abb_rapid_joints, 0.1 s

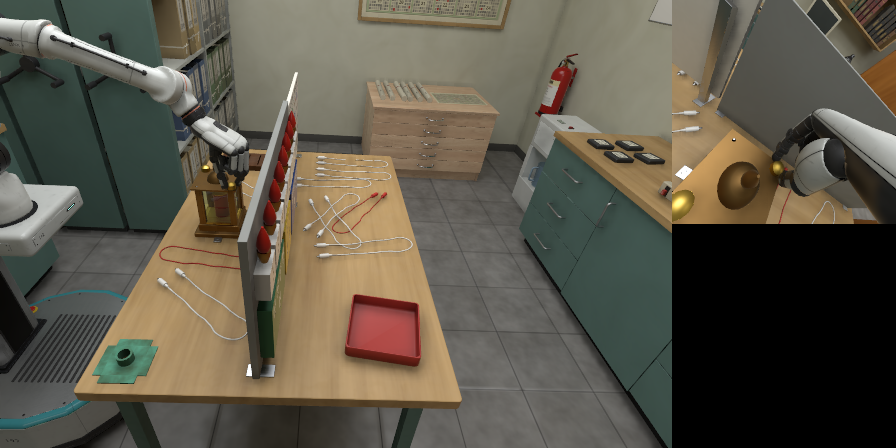R joints -2 19 90 -21 40 -3, 744 11 193, -2 -9 -100, 100 -1 -2, 0, tips 7 51 177, 36 82 179, 9 63 99, -14 59 88, -30 57 80. Torso joints 471. Base. Camera 994 -990 753, 5 82 -57, 100 -2 6
MoveAbsJ [-1.7,19.5,90.5,-20.6,40.1,-3.1], vmax, fine, tool0;
g_MoveTo 0.0;
Set_thumb [7.2,51.5,176.5];
Set_index [35.5,81.8,179.1];
Set_middle [9.3,62.7,99.2];
Set_ring [-13.9,58.8,88.0];
Set_little [-30.3,57.3,80.2];
Set_torso [470.6];
Set_base [0.0,0.0,0.0];

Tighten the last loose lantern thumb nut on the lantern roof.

MoveAbsJ [-1.7,19.5,90.5,-20.5,40.2,-3.2], vmax, fine, tool0;
Set_thumb [20.2,58.5,174.5];
Set_index [28.5,71.8,175.1];
Set_middle [9.3,62.6,98.3];
Set_little [-29.9,57.4,80.4];
Set_base [0.0,0.1,0.0];
